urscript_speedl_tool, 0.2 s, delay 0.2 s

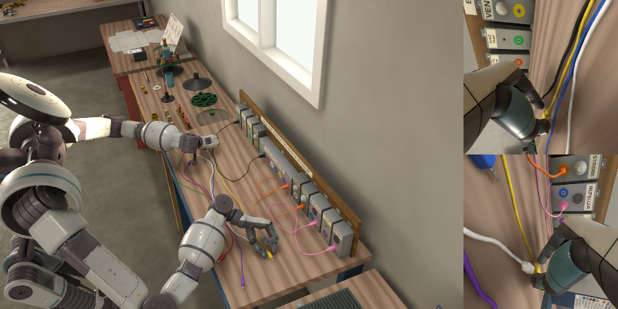R 65 1175 914, 34 63 -70, 91 -2 42, 9, tips 22 37 153, 23 80 155, 8 54 93. L -211 1174 1627, -26 63 73, -93 3 -36, 10, tips 21 -37 153, 24 -80 155, 9 -54 93. Base. Camera 1194, -4 61 79, 100 7 0

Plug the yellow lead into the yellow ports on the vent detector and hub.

speedl(in_tool([0.008, 0.000, 0.005, 0.00, 0.00, 0.00]), a=5) # right
rq_move(235) # right
set_thumb([-0.001, -0.005, 0.000]) # right
set_index([0.000, 0.000, 0.000]) # right
set_middle([0.000, 0.000, 0.000]) # right
speedl(in_tool([0.007, 0.002, 0.008, 0.00, 0.00, 0.00]), a=5) # left
rq_move(234) # left
set_thumb([0.000, 0.000, 0.000]) # left
set_index([0.000, 0.000, 0.000]) # left
set_middle([0.000, 0.000, 0.000]) # left
set_base([0.000, 0.000, 0.00])
